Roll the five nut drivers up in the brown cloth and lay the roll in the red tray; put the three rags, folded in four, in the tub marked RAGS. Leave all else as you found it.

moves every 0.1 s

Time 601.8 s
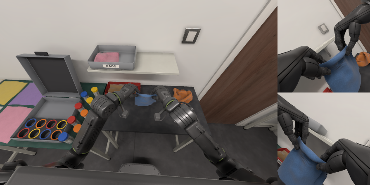C551 R520603338467581549484444581002t513530606i517544606m505544607r489539602l477558592e589617254 L500603340543582538456556429000t516466606i522454607m502456606r489462602l477460592e433624258

R485461510498498502500l500499500 L484461511498503500500
R485462509498498502500 L484462510498503500500
R484462509498498502500l500499500 L483463509498502499500e482481537
R483464509498498502500l500499500 L483465509498502500500e471474537
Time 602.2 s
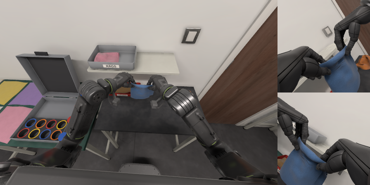C551 R514589342464581546484446583002t513530606i517544606m505544607r489539602l477557592e583615268 L494590343544583534454554429000t516466606i522454607m502456606r489462602l477460592e428619271

R482465509498499501500 L481466509498501500500e462467536
R480466508498499500500l500499500e482479543 L480466509498501501500e458461532
R477465507498499499500l500499500e511451556 L478466508498500501500e458458527
R477466507498499499500e532424563 L477466507498500501500e458455522
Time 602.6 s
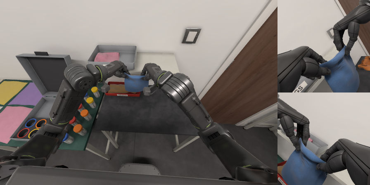C551 R506577345464583543482448584002t513529606i517543606m505544607r489539602l477556592e579607284 L487578347543584532453551428000t516465606i522454607m502457606r489462602l477460592e415606283

R479468507498500498500l500499500e533411559 L477468507498500501500e462456516
R480470508498500499500l500499500e518416547 L476469508498500501500e466458511
R478471508498499499500e503429535 L475471508498500501500t500474488e471461507
R476474508497499499500l501499500e492445527 L474474508498500501500e478468504
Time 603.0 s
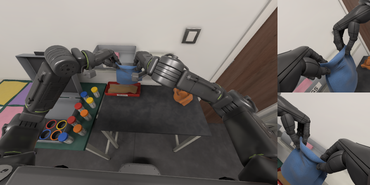C551 R498567348466584541481451585002t513529606i517543606m505544607r489539602l476555592e586578303 L478567350542586530452548427000t516464605i522454607m503459605r489462602l477460592e402590287

R475478509497499498500l501499500e484457521 L474479509497501501500
R476481512497499497500e479462518 L475483512496502501500
R476484515496498496500l500499500e479464515 L477485515495502501500e490478504
R477487518496498495500e478463513 L477487519495503501500e490476505
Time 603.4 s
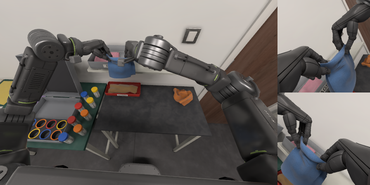C551 R489561353469588537478456587002t513529606i517543606m505544607r489538602l477554592e580563310 L469561355541588524450544425000t516464605i522453607m503459605r489462602l477460592e397582289

R477488520496498494500e478462511 L477488521495503501500e493476506
R478491522496499494500l500499500e478460508 L477490522494503501500e494476507
R480492521497499495500e479463505 L480492520495503501500e498480508
R488495513498499497500l500498500e486477503 L487495513
